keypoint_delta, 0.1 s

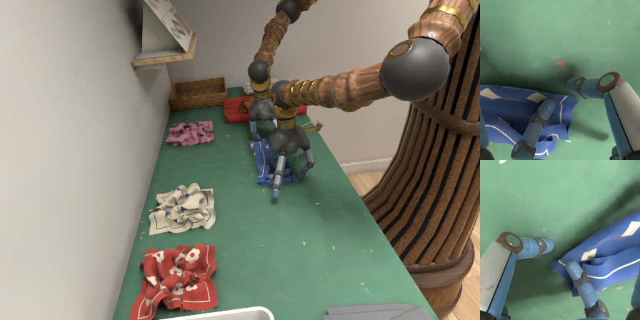R 54 624 1163, 7 100 4, -89 8 -45, 32, tips 0 -27 179, 146 0 158, 1 25 178, -146 0 158. L 114 625 893, 7 100 -4, 89 -8 -46, 30, tips 0 27 179, 146 0 158, 1 -23 177, -146 0 157. Base. Camera 644, -5 52 85, 99 10 0

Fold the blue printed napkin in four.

R496501500504499502496500498t500500500i500500500m500504502r499500500 L492501499507499497495500503t500500500i500500500m499493503r500500500 B500500500
